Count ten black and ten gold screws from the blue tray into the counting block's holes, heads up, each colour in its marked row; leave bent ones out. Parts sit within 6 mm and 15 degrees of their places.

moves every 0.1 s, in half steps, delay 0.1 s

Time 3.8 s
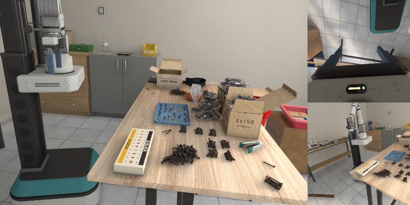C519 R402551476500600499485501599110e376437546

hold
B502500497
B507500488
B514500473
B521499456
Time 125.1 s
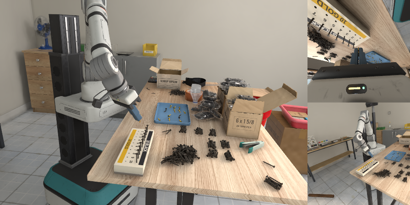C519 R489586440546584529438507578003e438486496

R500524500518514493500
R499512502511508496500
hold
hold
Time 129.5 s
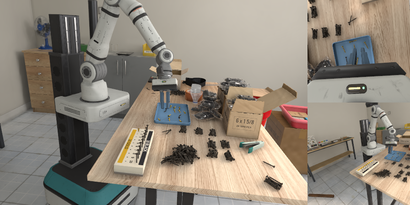C519 R516592488504588453402513515013e455473539

R517512521469480515500
R510516513472482514500
R505514504477486512500
R502508501483492508500
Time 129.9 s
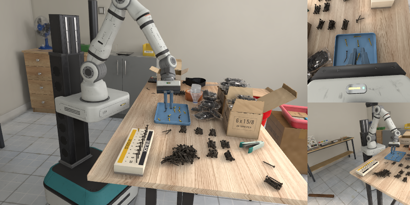C519 R520595493503576436400504500013e464476544

hold
hold
hold
hold
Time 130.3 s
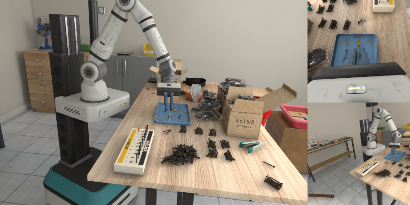C519 R520596493503571430400500496013e467477544

hold
R500504491
R499508482
R500514470
R501518463
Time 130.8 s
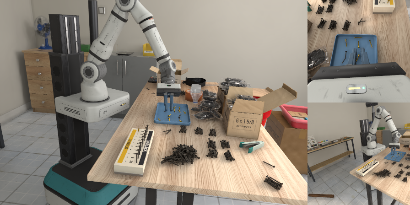C519 R520597492503572430400501496013e468478543

R501522463
R500522470500498500500
R500518480
R499514488
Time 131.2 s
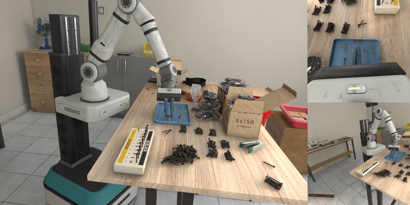C519 R521601485503572430400500496013e471480539

R500508496
hold
hold
R500500500500500500488
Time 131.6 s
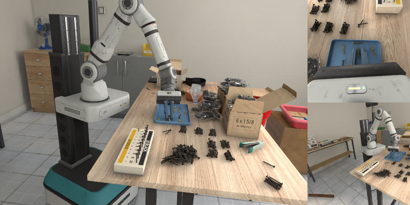C519 R520603483504572430400500495013e472481538

hold
hold
hold
hold
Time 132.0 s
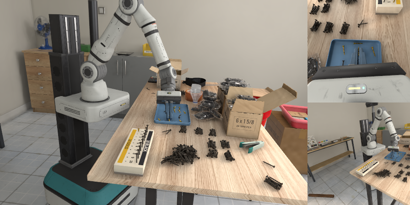C519 R520603483504572430400500495003e472481538

hold
R499484502505504498500
R498466499511508494500
R493446495520514489500
R490440489528518486500
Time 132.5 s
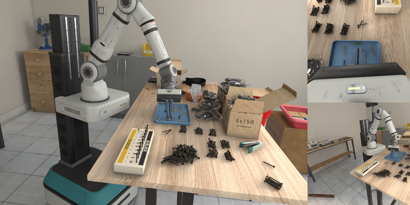C519 R520600483503574433400502498003e469479538

R485444480533520484500
R478456471533520484500
R470472459533520484500
R465486450533518484500
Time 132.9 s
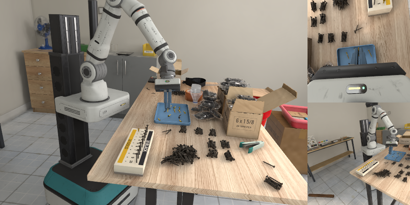C519 R518589479504586449402512513003e456473537

R461492444531518483500
R460494441531520483500
R459494443531520483500
R461496444534520482500
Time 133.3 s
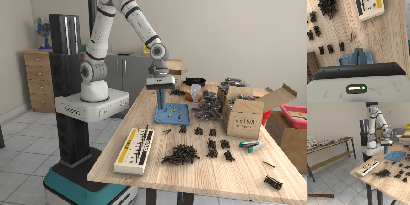C519 R510586468509595469406518530003e449472531

R461494444534520482500
R461494444531518483500
R461494444531518483500
R461494444531520483500
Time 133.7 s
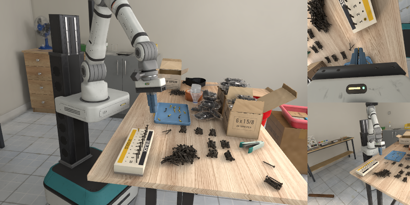C519 R502585456518598490414520547003e445474521

R460494441531520483500
R461494444531520483500
R463496449531520483500
R468498453531518483500
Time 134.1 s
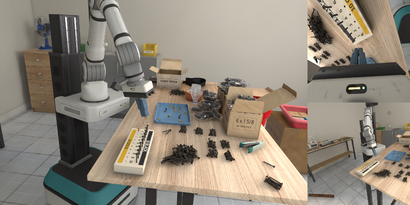C519 R494584444529595508424517563003e442478509

R473506462531518483500
R479514469531520483500
R485528480533520484500
R490536489531518485500
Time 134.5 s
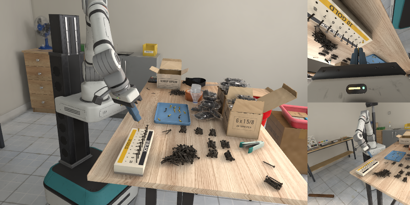C519 R488585435542587524436510576003e438485496

R497534497525516487500
R500524500520512489500
R499512502511508494500
hold
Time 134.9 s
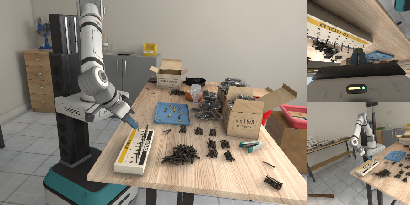C519 R487591434553577535445500584003e437493487

hold
hold
R502504501
R502506501
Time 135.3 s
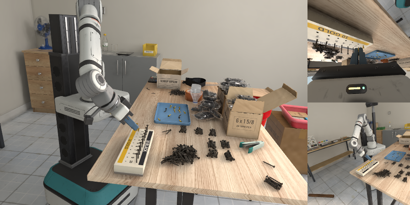C519 R487592434554576535447499585003e436493486

R502510501
R500512500
R500514500
R500514500
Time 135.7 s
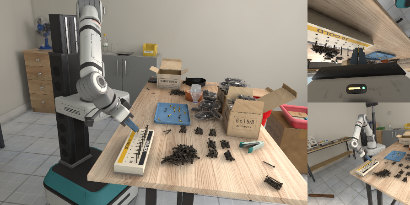C519 R487594434554576535447499585003e437494486

R500510500
R500508500
hold
hold
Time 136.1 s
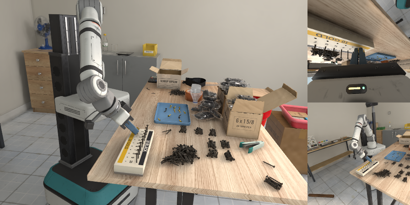C519 R487596434554576535446499584003e437495485

hold
R500500500500500500510
hold
hold
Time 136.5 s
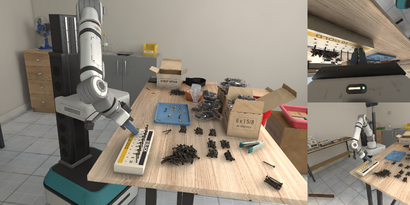C519 R487597434554576535447499584008e437495485

hold
R498496499
R493484495497496503500
R488470493490492507500
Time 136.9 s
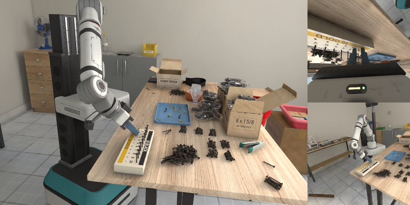C519 R487596434554576535446499584013e437495485

R485456494481488509500
R487450501475484513500
R498458519471482516500
R515474541471482516500
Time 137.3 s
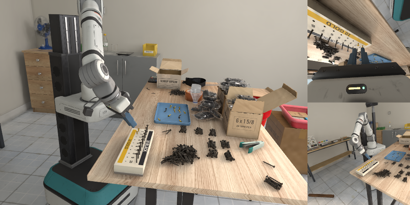C519 R485587433545585529438506579013e437489491

R531492564469482515500
R540502579469482515500
R546508590471482516500
R549508593471482516500
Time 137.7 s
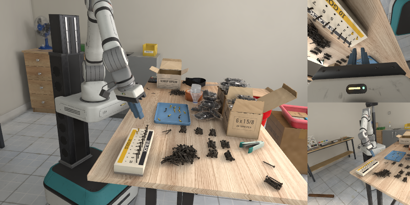C519 R491586447533593514428515567013e440480506

R548508595471480516500
R548508595471480516500
R548510595471482516500
R550510594469482515500
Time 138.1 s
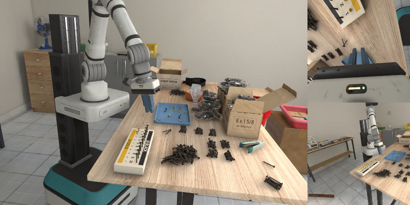C519 R501588467521598498418519553013e443473523

R550508594469482515500
R549508593471482516500
R549508593471482516500
R550508594472482514500
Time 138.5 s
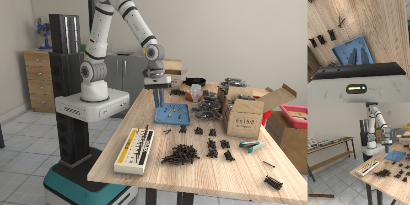C519 R511590486512597479409520537013e446470535

R550508594470482513500
R549508593470482513500
R545508587469482515500
R542508579471482516500
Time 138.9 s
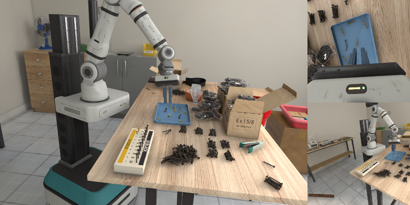C519 R521591506507592460404516521013e453471544

R537508566472482514500
R531508555472482514500
R521510537470482513500
R514514523472484514500
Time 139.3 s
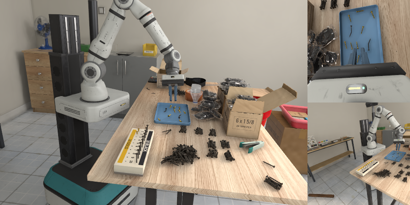C519 R528593519504582443401509505013e463475552

R507516510477486514500
R503512503483488510500
R502506501489492504500
hold
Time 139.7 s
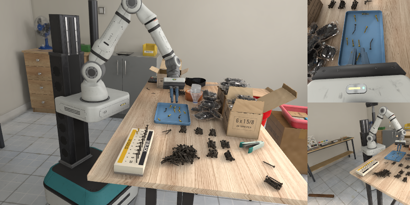C519 R529596521504572431400501495013e471479557

hold
R498504490
R497508481
R498514471
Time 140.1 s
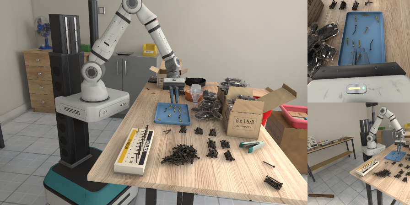C519 R529596520505572430400501494013e471479557

R498518464
R499522462
R500522470
R500518480
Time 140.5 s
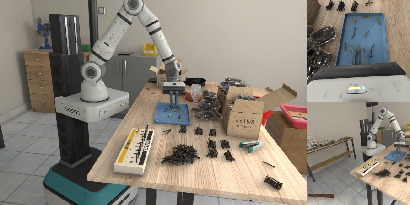C519 R529600513504572431400501494013e474481554

R500514489
R500508496
R501504498
hold
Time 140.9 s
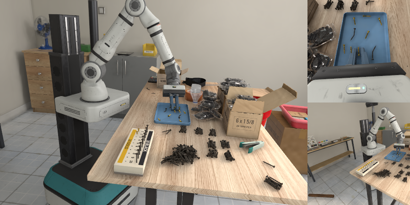C519 R529603511504572431400501494013e476482553

hold
R500500500500500500488
hold
hold
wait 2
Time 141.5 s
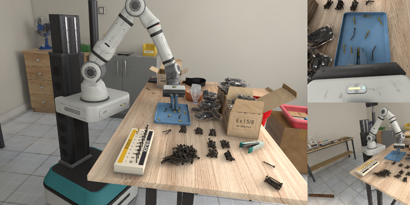C519 R529603511504572431400501494004e477482553

hold
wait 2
R500484500505504498500
R498466499511508494500
R494446493520514489500
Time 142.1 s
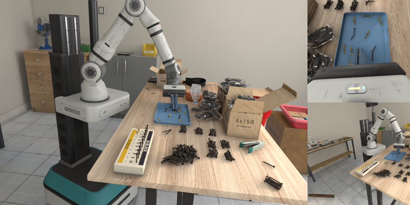C519 R529602511504573431400501495003e476482552

R489438484528516486500
R482444466533518484500
R470456448533520484500
R461474429531520483500
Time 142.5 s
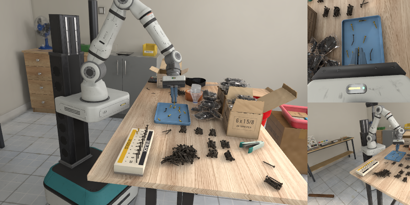C519 R527591508505583445401510507003e461474548

R454484415531520483500
R450492406531520485500
R449494401532520486500
R448494403533520484500
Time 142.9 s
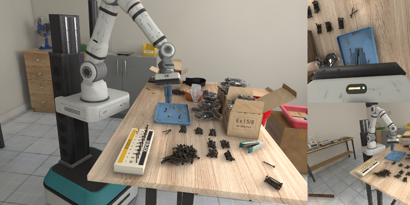C519 R518587491508593464405518525003e450471540

R448494403531520483500
R450494404531518483500
R452494405531518483500
R450494404531520483500
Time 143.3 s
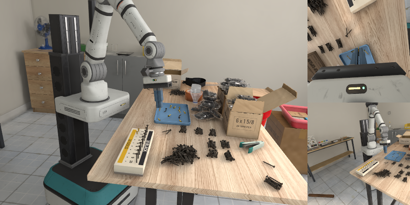C519 R508586471515598485412520542003e445471530

R450494404531520483500
R450494404531520483500
R451494407531520483500
R453494412531520483500
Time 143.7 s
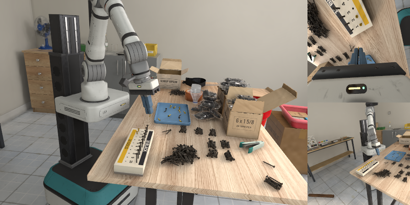C519 R498584450526596504421519559003e443476514

R458498421531518483500
R466506433531518483500
R472514449531520483500
R482526466531520483500
